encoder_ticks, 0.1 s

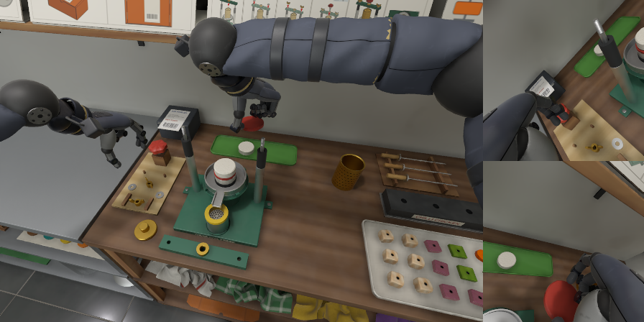R joints 109 2 -98 84 -103 101 -67, 549 37 249, -2 1 -100, 81 -58 -2, 31, tips 16 15 108, 15 80 110, 6 43 69, -10 40 61, -21 40 56. L joints 98 80 -98 117 79 -54 20, 500 330 173, 0 1 -100, -94 34 0, 62, tips 15 -8 124, 24 -85 125, 6 -85 125, -10 -40 66, -21 -39 59. Torso joints 641. Base. Camera 129 10 573, 68 8 -73, 11 -99 0
3285,2072,935,3001,873,3193,1289,31,16,15,108,15,80,110,6,43,69,-10,40,61,-21,40,56,3163,2960,937,3375,2946,1428,2279,62,15,-8,124,24,-85,125,6,-85,125,-10,-40,66,-21,-39,59,641,0,0,2048

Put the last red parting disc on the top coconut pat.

3246,2002,943,2976,851,3208,1337,28,15,18,108,16,77,109,6,43,69,-10,40,61,-21,40,55,3165,2960,939,3376,2949,1425,2278,62,15,-8,124,24,-85,125,6,-85,125,-10,-40,66,-21,-39,60,640,0,0,2048
